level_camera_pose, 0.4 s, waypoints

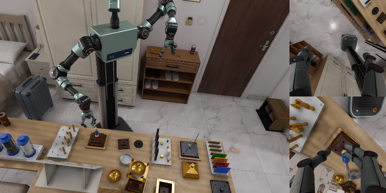R -326 1221 966, 5 99 -9, 80 1 60, 34, tips 0 -26 145, 12 25 146, -12 25 146. L 252 796 1386, 0 100 0, -81 0 -59, 126, tips 0 75 145, 12 -74 147, -12 -74 147. Base. Camera 1377, 6 67 74, 100 -9 0
R418805491505599491580501560034t500500500i500500500m500500500 L563699596500600500419500441126t500500500i500500500m500500500 B500500500

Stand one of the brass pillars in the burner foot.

R383812500500600500575500566034
